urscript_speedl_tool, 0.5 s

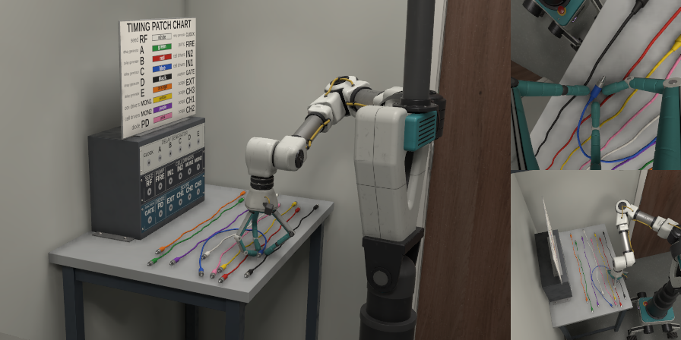R 28 675 1596, 0 100 0, -95 0 30, 24, tips 0 -18 168, 16 9 168, -17 9 168. Base. Camera 656, 1 26 97, 100 -2 0

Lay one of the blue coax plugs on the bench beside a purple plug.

speedl(in_tool([0.003, 0.001, 0.001, 0.00, 0.00, -0.05]), a=5)
rq_move(222)
set_thumb([0.000, 0.003, 0.000])
set_index([-0.003, -0.002, 0.000])
set_middle([0.002, 0.000, 0.000])
set_base([0.000, 0.000, 0.000])
